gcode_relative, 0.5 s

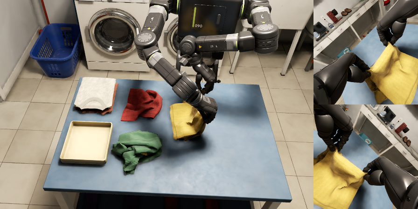R 547 8 123, -3 -2 -100, -29 96 -1, 0, tips 12 49 122, 23 59 127, 3 51 127, -12 47 122, -27 49 109. L 406 -2 124, 15 -6 -99, -31 -95 1, 0, tips 18 -40 125, 22 -55 127, 5 -52 125, -13 -47 121, -28 -49 109. Base. Camera 1363 -101 1034, -68 -7 -73, -12 99 2

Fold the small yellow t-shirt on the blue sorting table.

T1 G91 G1 X-2.9 Y41.1 Z-36.0 A-0.8 B-0.2 C0.0 S0.0
T2 G91 G1 X-2.9 Y40.1 Z-36.2 A-0.9 B-0.1 C0.2 S0.0
